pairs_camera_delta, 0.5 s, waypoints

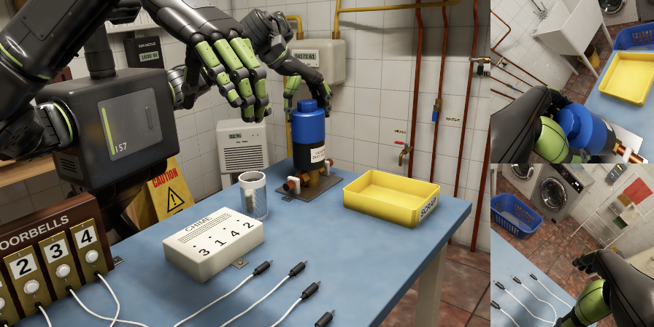R -29 -73 472, 9 92 38, 80 16 -58, 96, tips 15 -12 123, 21 106 124, 4 106 125, -13 107 122, -28 104 102. L 142 -114 893, 9 92 37, -97 16 -18, 72, tips 15 -6 125, 21 -92 126, 3 -93 125, -13 -89 122, -28 -90 108. Base. Camera 430, -9 -92 -38

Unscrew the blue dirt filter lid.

R: position x=+0 y=+1 z=-1 rotation rx=-0.1 ry=+0.0 rz=+0.0 | L: position x=+3 y=-2 z=+2 rotation rx=-5.1 ry=-59.3 rz=-24.3 grip=-15 thumb thumb_x=+1 thumb_y=-31 thumb_z=-4 index index_x=-1 index_y=+13 index_z=+0 middle middle_x=+0 middle_y=+12 middle_z=-1 ring ring_x=+0 ring_y=-1 ring_z=+0 | base forward=+0 left=+0 turn_left=+0.0
